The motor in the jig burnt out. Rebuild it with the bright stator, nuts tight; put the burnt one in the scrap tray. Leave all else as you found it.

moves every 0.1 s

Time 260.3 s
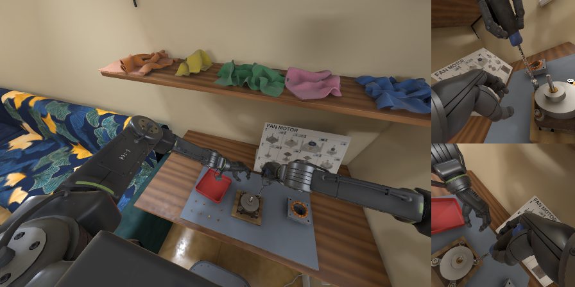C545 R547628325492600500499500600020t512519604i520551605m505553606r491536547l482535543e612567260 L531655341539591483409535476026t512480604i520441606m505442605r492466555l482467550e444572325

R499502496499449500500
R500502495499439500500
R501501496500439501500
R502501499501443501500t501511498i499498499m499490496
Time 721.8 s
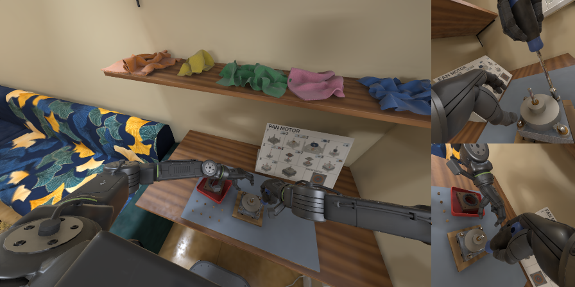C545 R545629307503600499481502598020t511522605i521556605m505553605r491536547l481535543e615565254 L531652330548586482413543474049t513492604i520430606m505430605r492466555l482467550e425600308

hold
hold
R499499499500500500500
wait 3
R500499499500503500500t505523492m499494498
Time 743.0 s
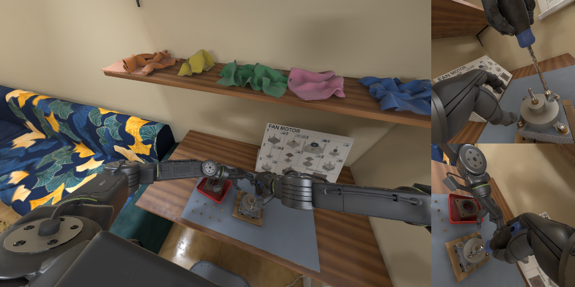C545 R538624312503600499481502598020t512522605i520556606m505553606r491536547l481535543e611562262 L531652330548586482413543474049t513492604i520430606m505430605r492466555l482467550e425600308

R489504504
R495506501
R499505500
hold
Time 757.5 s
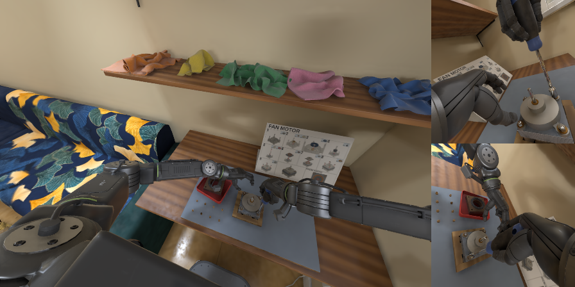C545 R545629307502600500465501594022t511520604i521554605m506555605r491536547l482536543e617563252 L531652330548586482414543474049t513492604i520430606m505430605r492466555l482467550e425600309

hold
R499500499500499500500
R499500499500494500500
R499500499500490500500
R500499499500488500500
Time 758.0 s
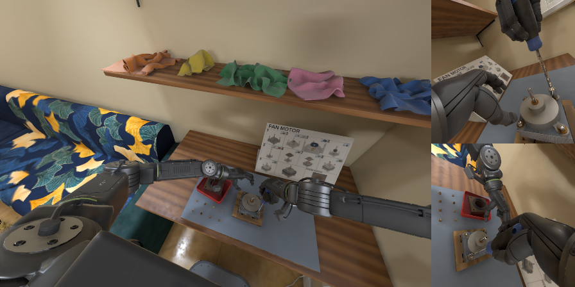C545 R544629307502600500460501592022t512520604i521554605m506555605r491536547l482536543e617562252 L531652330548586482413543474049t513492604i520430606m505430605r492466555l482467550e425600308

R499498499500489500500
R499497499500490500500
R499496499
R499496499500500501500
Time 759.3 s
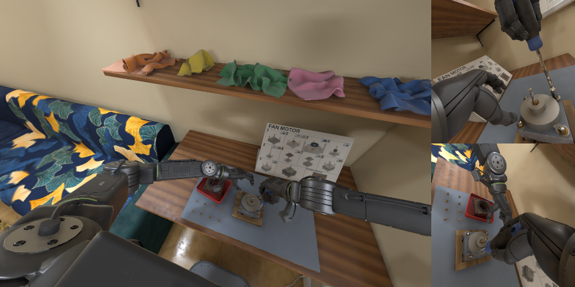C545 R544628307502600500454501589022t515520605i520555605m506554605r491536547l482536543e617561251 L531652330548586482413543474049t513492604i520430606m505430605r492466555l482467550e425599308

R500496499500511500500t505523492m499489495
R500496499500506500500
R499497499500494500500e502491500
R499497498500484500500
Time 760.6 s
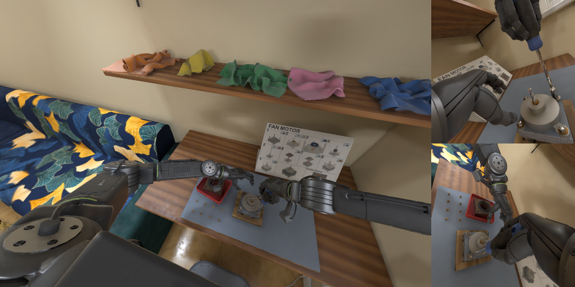C545 R544628307502600500451501587022t514521604i520555606m505554605r491536547l482536543e617560251 L531652330548586482413543474049t513492604i520430606m505430605r492466555l482467550e425599308

R500496499500506500500
R500496499501511500500
R500496499501511500500t504523492
R499496499501505500500
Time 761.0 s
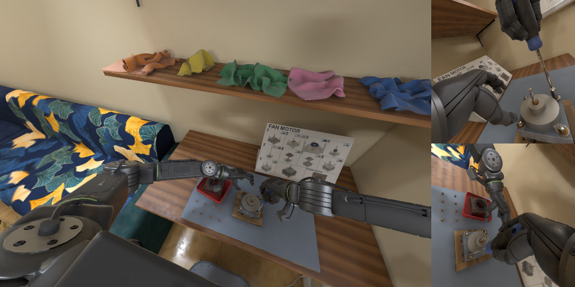C545 R544628307502600500459501591022t512521604i520555606m505555605r491536547l482536543e617562251 L531652330548586482413543474049t513492604i520430606m505430605r492466555l482467550e425599308

R499497499500492500500
R498497499500480500500
R499497499500481500500
R499496499500489500500
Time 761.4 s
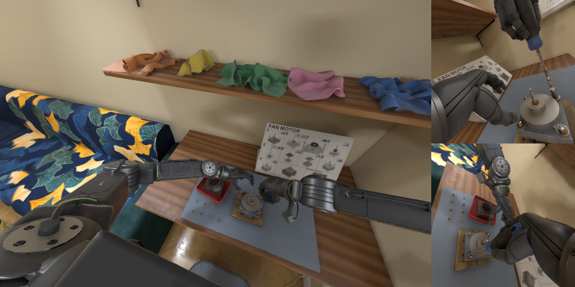C545 R544628307502600500445501583021t515521604i520555606m505554605r491536547l482536543e618560251 L531652330548586482413543474049t513492604i520430606m505430605r492466555l482467550e425599308

R500497499500501500500
R500499499500509500500e500502501
R500500499500510500500t500523493
hold
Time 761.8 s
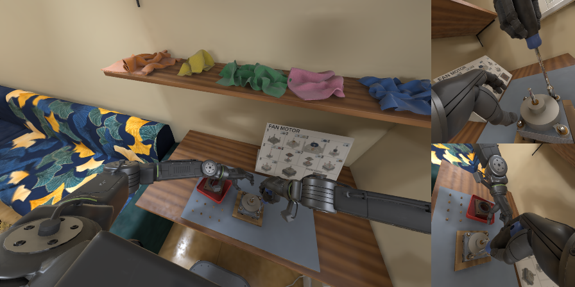C545 R544628307502600500450501587021t516521604i520555606m505553604r491536547l482536543e618560251 L531652330548586482413543474049t513492604i520430606m505430605r492466555l482467550e425600308

hold
hold
Rt499523493m500491497
hold
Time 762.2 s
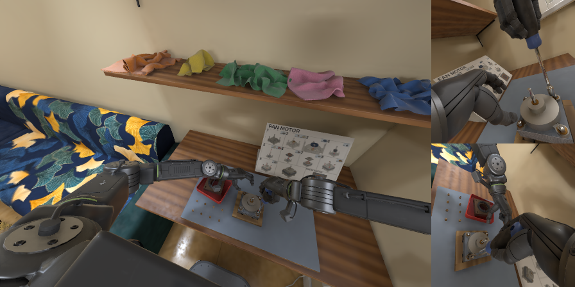C545 R544628307502600500452501587021t515521605i520555606m505554605r491536547l482536543e618560252 L531652330548586482413543474049t513492604i520430606m505430605r492466555l482467550e425600308

hold
hold
R500498499t499520494i499489497m499492497
R500496499t499518494i499490497
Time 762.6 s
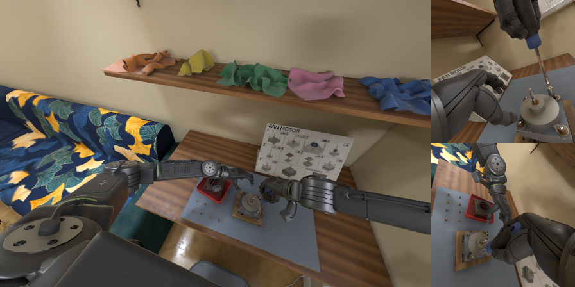C545 R544628307502600500452501587022t514521605i520555606m505554605r491536547l482536543e618560252 L531652330548586482413543474049t513492604i520430606m505430605r492466555l482467550e425600308

R499494499t499517495m500493497
R499493499t499516495i499491497
R499492499t500516496m500494498
R499491499t500515496i499492498
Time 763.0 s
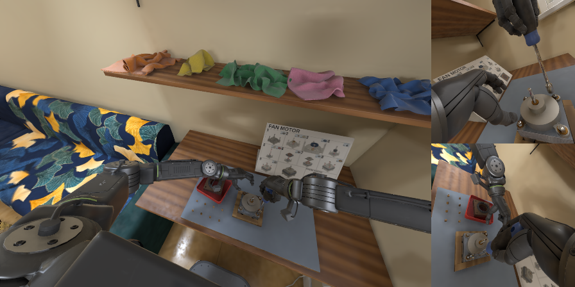C545 R544626307502600500452501587022t512520604i520555605m505554605r491536547l482536543e618559251 L531652330548586482413543474049t513492604i520430606m505430605r492466555l482467550e425600308

hold
hold
R500498499
Rt500514497
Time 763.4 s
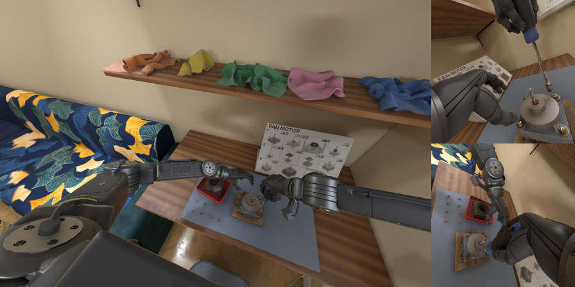C545 R544624307502600500452501587022t512520604i520555606m504554605r491536547l482536543e618558251 L531652330548586482413543474049t513492604i520430606m505430605r492466555l482467550e425600308

hold
hold
R502498507500503500500 L501501504500500501500
R506496517500505500500t500513497i499493498m501495498 L502502510500501503500
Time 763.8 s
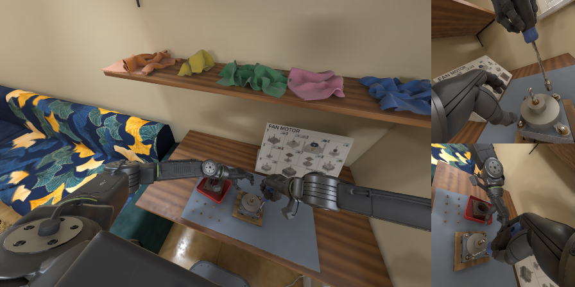C545 R545624308502600500453501588022t512520605i520555606m504554605r491536547l482536543e618558252 L532652331548586482413543474049t513492604i520430606m505430605r492466555l482467550e425600309

R510495531500509501500 L504504519501502505500
R513494540500512501500t500512497i499494498e491495516 L505505524501502507500
R513496539500512501500m500495498e491495516 L505505523502502507500
R511499532500510501500 L504503518501501506500
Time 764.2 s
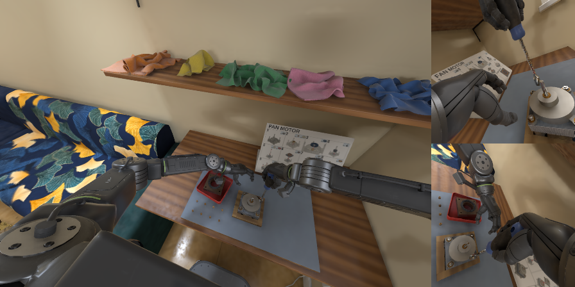C545 R549623320501600499464501593022t512520605i521555605m505555605r491536547l482536543e615557255 L533655338541589481410537477049t513492604i520430606m505430605r492466555l482467550e431599311

R507505520 L502502511
R503509511500503500500t501511497 L500500505501500502500
R501508504
hold
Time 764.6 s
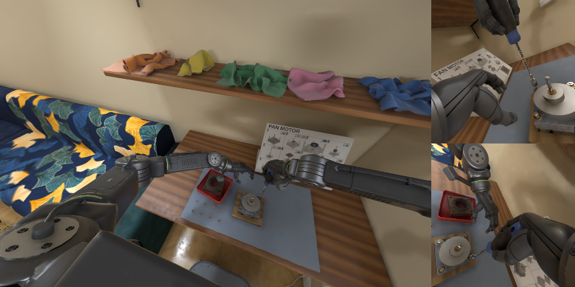C545 R550626324500600498467502594023t512520604i520555605m505555605r491536547l482536543e614558258 L533655340539590482409535477049t513492604i520430606m505430605r492466555l482467550e433598312

hold
R499500499
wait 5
R499498499
L499500499
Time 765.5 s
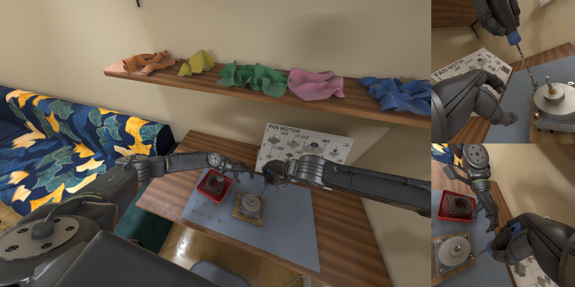C545 R550626325500600498467502594023t512520604i520555605m505555605r491536547l482536543e614558258 L533655340539590482409535477049t513492604i520430606m505430605r492466555l482467550e433598312

hold
hold
hold
R500500499500491500500
R500502498500480500500
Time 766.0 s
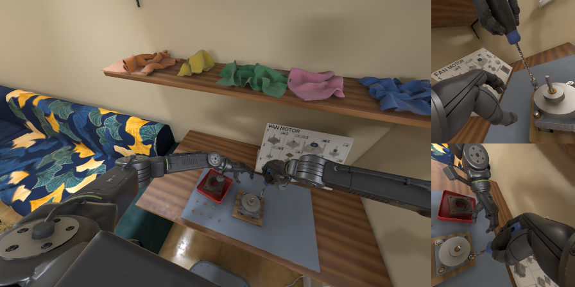C545 R550626325500600498465502594023t512520604i520555605m505555605r491536547l482536543e614558258 L533655340539590482409535477049t513492604i520430606m505430605r492466555l482467550e433598312

R499502498500466500500
R499502498500456500500
R500500499500450500500
R500499500501448501500
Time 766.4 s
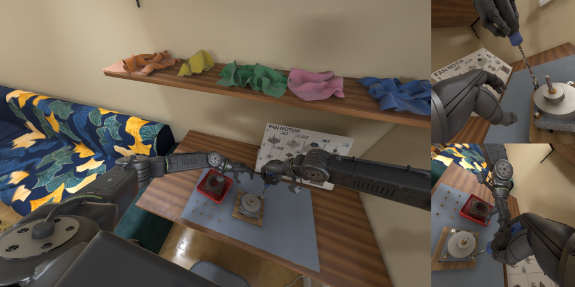C545 R550627324502600498429503571023t512520604i520555605m505555605r491536547l482536543e613554259 L533655340539590482409535477049t513492604i520430606m505430605r492466555l482467550e433598312

R499498500501451501500
R497498498500458502500
R497498498500477502500
R498499498500495501500
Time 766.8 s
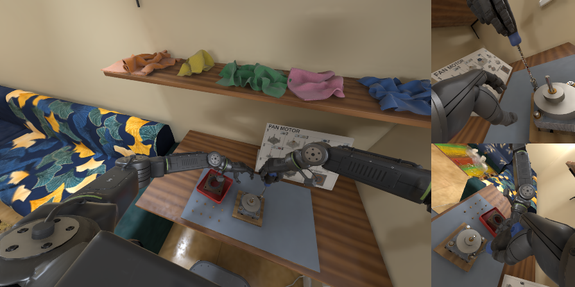C545 R550627324502600499406503533023t512520604i520555605m505555605r491536547l482536543e611560261 L533655340539590482409535477049t513492604i520430606m505430605r492466555l482467550e433598312

R499499499501504500500
hold
R500499499
R500499499500501500500
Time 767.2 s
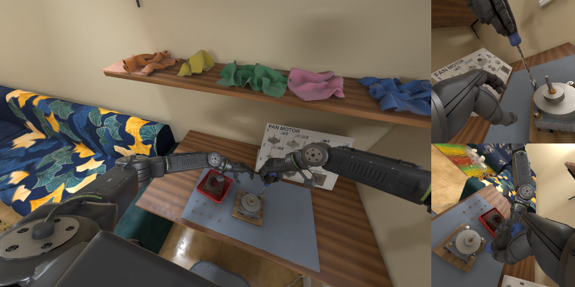C545 R550627324502600500406502534023t512520604i520555605m505555605r491536547l482536543e612560261 L533655340539590482409535477049t513492604i520430606m505430605r492466555l482467550e433598312

hold
hold
R499501498500502500500t502518495i498491497m500493497r500500501
R498502498500504500500t503523493i498488496m499490496e499496502
hold
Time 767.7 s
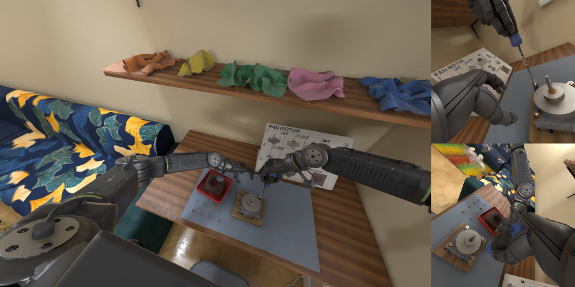C545 R549628324502600499407502537022t513521604i520555605m505554605r491536547l482536543e612559261 L533655340539590482409535477049t513492604i520430606m505430605r492466555l482467550e433598312

Rt503523493r500501500
R499500499i498488496
hold
hold
R500499499500501500500
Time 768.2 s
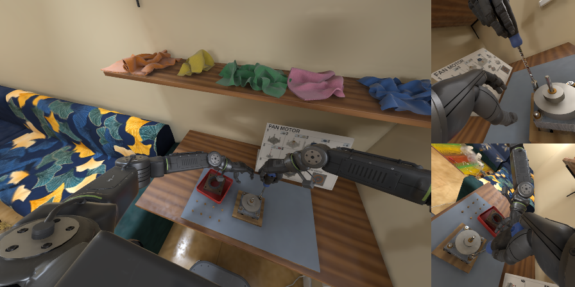C545 R549628324502600499407502538021t513521604i520555605m504554605r491537547l482536543e612558261 L533655340539590482409535477049t513492604i520430606m505430605r492466555l482467550e433598312

R501499500500502500500
hold
hold
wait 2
R499501499500502500500t501523492
